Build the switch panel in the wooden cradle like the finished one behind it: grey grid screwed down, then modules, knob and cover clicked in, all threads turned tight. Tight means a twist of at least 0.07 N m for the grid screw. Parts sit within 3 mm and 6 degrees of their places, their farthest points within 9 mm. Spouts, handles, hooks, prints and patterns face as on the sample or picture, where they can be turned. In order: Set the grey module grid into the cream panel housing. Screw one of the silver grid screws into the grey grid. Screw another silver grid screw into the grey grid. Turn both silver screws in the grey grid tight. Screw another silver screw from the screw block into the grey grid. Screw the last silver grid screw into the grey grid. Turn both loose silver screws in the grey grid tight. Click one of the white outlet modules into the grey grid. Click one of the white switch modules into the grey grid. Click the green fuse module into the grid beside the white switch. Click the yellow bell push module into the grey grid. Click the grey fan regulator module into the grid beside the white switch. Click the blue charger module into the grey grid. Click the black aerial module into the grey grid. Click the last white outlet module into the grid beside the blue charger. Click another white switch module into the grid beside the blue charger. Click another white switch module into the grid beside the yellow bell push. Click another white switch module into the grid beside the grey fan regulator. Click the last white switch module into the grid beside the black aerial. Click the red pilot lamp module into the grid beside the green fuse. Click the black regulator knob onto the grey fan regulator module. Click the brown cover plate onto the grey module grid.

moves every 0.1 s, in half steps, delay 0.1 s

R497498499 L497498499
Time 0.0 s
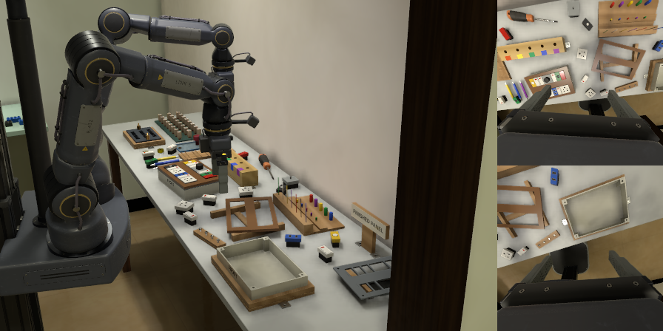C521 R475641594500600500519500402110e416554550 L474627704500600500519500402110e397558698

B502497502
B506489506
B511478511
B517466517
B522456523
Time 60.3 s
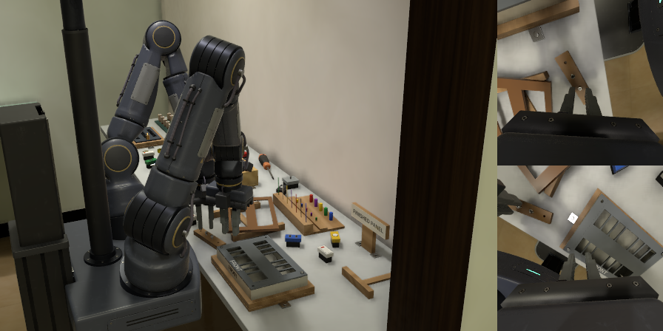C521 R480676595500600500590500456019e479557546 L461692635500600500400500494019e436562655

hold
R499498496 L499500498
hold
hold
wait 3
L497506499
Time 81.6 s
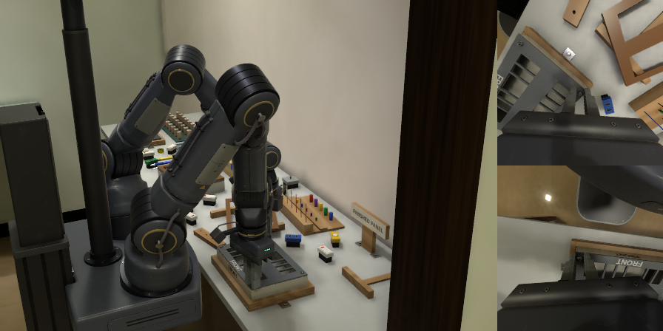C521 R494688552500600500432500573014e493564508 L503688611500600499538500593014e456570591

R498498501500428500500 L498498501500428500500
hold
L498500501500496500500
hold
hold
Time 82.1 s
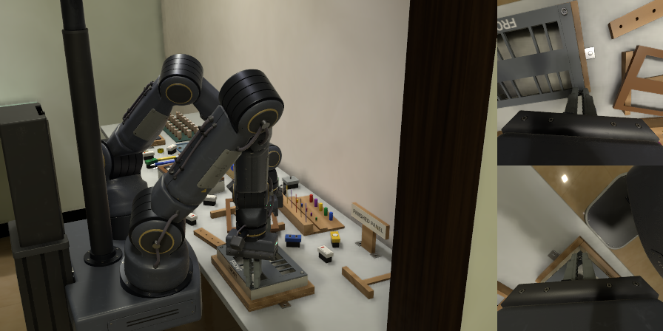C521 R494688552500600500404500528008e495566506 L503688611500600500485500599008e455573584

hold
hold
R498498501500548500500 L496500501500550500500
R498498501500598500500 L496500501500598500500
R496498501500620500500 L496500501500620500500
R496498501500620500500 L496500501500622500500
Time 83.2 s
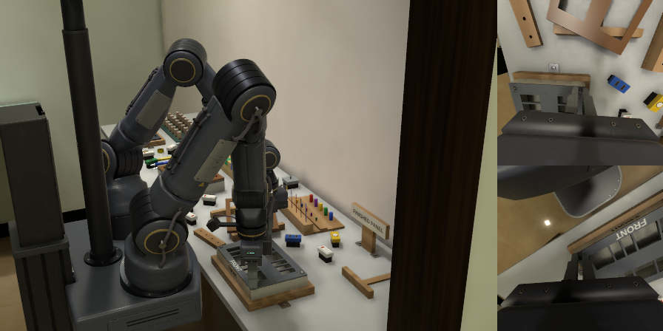C521 R494688552500600500515500599007e491562512 L503688611500600500596500527007e457566603

R496498501500622500500 L496500501498622501500
R496498501500622500500 L496500501498622501500
R496498501500622500500 L496500501498622501500
R496498501500620500500 L496500501500620500500
R496500501500624500500 L496500501500622500500
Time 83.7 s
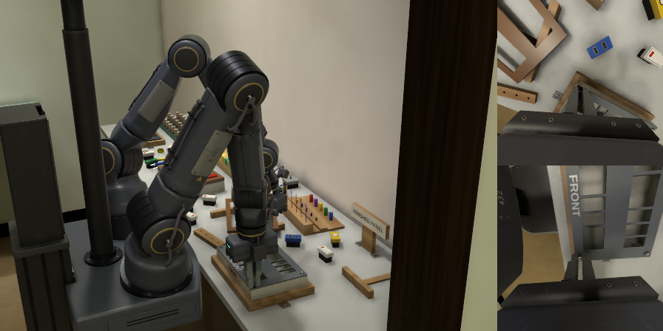C521 R494688552500600500595500532007e488559517 L503688611500600500568500427007e458565617

R496500501500622500500 L496500501500620500500
R496498501500622500500 L496500501500620500500
R496498501500622500500 L496500501500622500500
R496500501500622500500 L496500501501622502500
R496500501500622500500 L497500503501620502500
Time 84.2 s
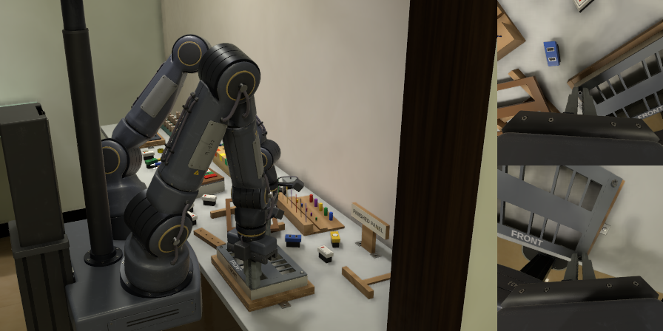C521 R494688552500600500570500429007e484557524 L503688611500600500464500407007e458567630

R496500501500624500500 L497500503500624500500
R496500501500620500500 L497500503498620501500
R496498501500620500500 L497500503501618502500
R496500501500622500500 L497500503501622502500
R496500501500622500500 L499500503500622500500
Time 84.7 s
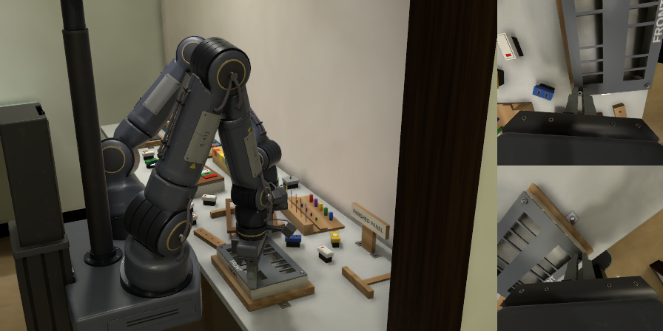C521 R494688552500600500468500405007e480555532 L503688611500600500401500490007e460571642

R496498501500620500500 L499500503500620500500
R496498501500622500500e486498526 L499500503500620500500
R496500501500620500500 L499500503500620500500
R496500501500622500500 L499500503500622500500
R496498501500624500500 L499500503500624500500
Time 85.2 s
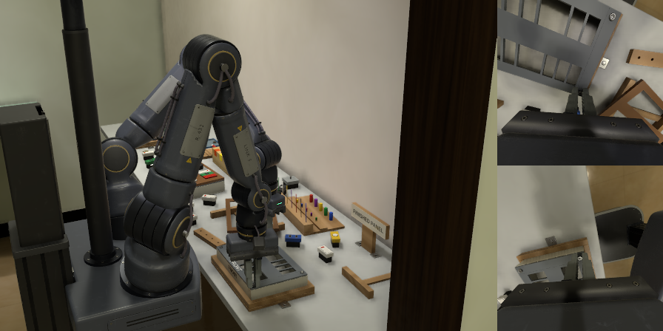C521 R494688552500600500401500485007e476554540 L503688611500600500445500584007e461577652

R496498501500622500500 L499500503500622500500
R496500501500622500500 L499500503500622500500
R496500500500614500500 L499500503500614500500
R496498501500574500500 L499500503500572500500
L499500503500526500500
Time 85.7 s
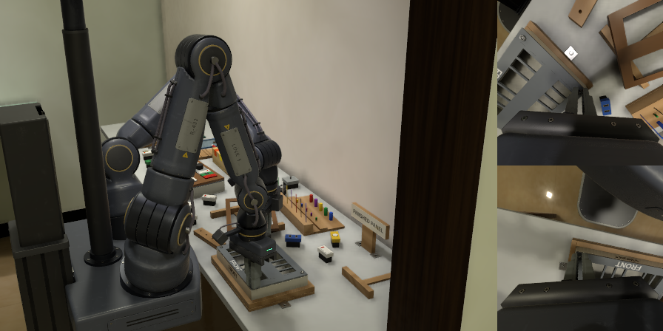C521 R494688552500600500442500581007e471555549 L503688611501600500549500587007e461584660

hold
hold
R496500501500498500510 L498500501501498502510
R496500501500498500507 L498500501501498502507
hold
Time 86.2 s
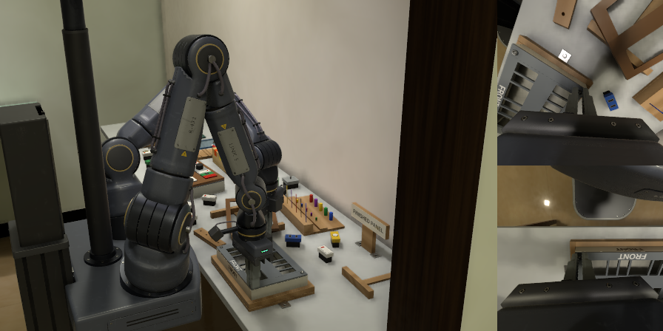C521 R494688552500600500452500588007e470555551 L503688611500600500560500580008e461585661

L498500501
hold
hold
R497498499500492500500 L497498499500492500500
R497498499500450500500 L497498499502452499500
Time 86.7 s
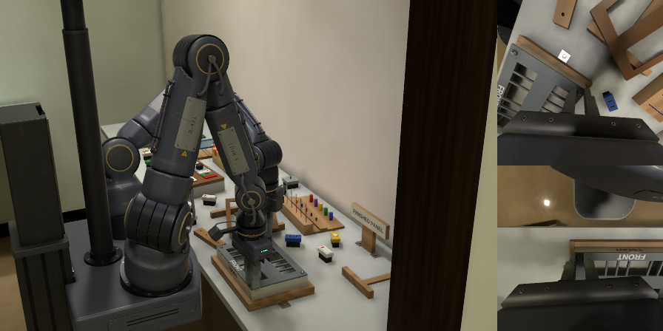C521 R494688552500600500451500587014e470555551 L503688612500600500559501581014e461585661

R497500499500406500500 L497498499502408499500
R499500498500384500500 L499500498500384500500
R499498498500380500500 L499500498499378498500
R500498500500380500500 L500498500501378497500
R498500501500380500500 L497498499500380500500
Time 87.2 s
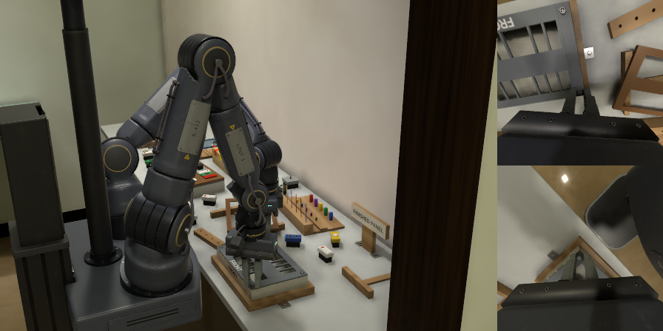C521 R494688552500600500402500517014e473554544 L503688611501600500475500597014e461580655

R500500500500378500500 L497498499500378500500
R499498498500378500500 L498498501500378500500
R497498499500382500500 L497498499500380500500
R497498499500380500500 L497498499500378500500
R497498499500380500500 L497500499502378499500
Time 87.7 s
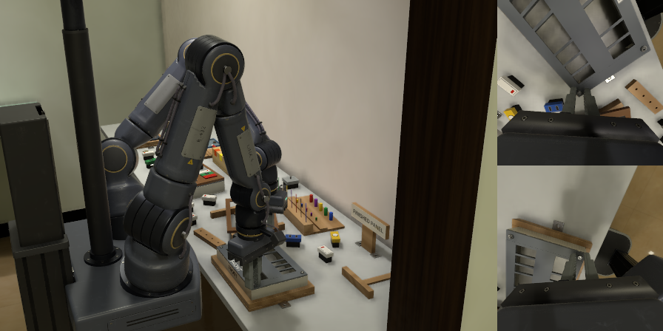C521 R494688552500600500440500420014e478554536 L503688611500600500402500521014e460573646

R498500501500378500500 L498500501502378499500
R498500501500378500500 L498498501500378500500
R500498500500380500500 L498498501500378500500
R499498498500378500500 L499498498500376500500
R497500499500378500500 L497498499500378500500
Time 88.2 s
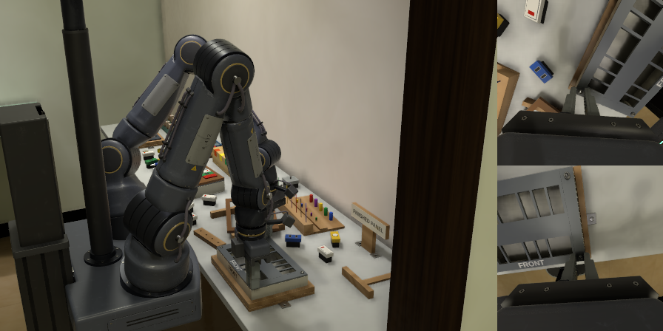C521 R494688552500600500545500411014e482556528 L503688611500600500438500422014e459569635

R498500501500380500500 L498500501500380500500
R498498501500380500500 L497500499500380500500
R498498501500376500500 L497498499500376500500
R497498499500380500500 L497498499500380500500
R498500501500380500500 L498500501500380500500
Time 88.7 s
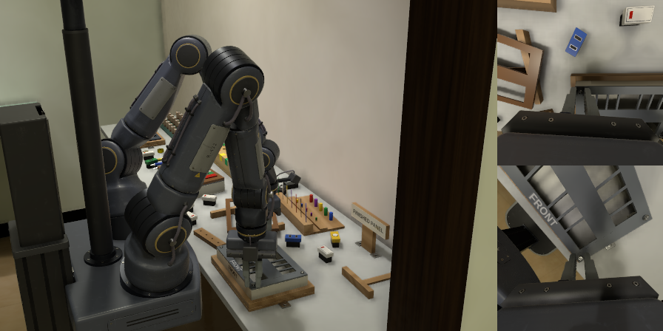C521 R494688552500600500600500500014e486558520 L503688611500600500542500409014e458566622

R498500501500380500500 L498500501500380500500
R498500501500378500500 L498498501500380500500
R497498499499378498500 L497498499500380500500
R498498501500378500500 L497498499502378499500
R498498501500378500500 L498500501503378501500
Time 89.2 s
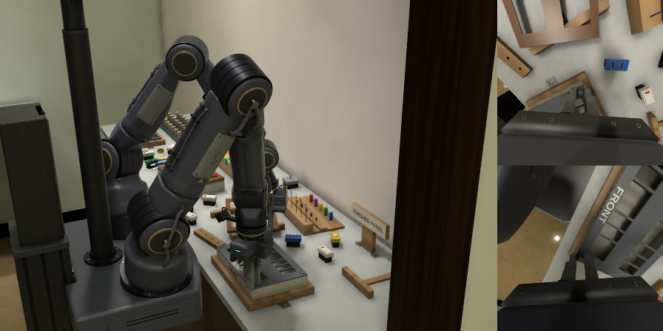C521 R494688552500600500545500589014e490561515 L503688611500600499600500496014e457566609

R498500501500378500500 L498500501500378500500
R497500499500376500500 L498500501500376500500
R498498501500380500500 L498498501500380500500
R498498501500378500500 L500498500502380499500
R498498501500380500500 L498498501502382499500
